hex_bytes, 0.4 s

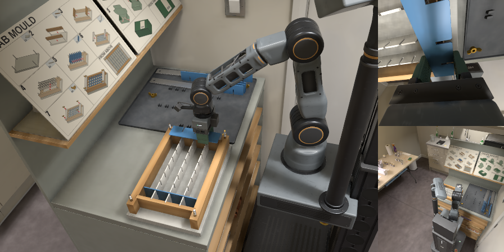R -32 870 915, -1 100 -1, 33 1 94, 49. Base. Camera 968, -7 67 74, 99 10 0

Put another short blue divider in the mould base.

7FF7FE886800800800956800800800
